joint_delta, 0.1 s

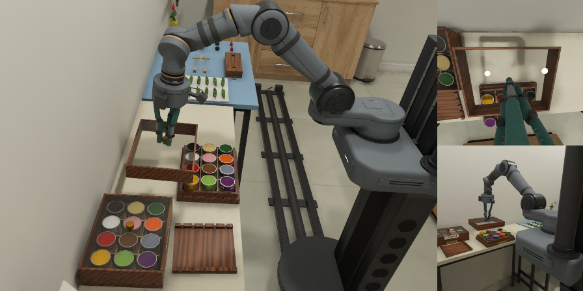R joints 0 -4 41 75 -19 69 -57, 685 35 142, 10 0 -99, 67 -74 7, 19. Torso joints 733. Base. Camera 564 937 802, -4 -80 -60, -100 -1 7

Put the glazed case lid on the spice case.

R504493418651522434524482 B500500500
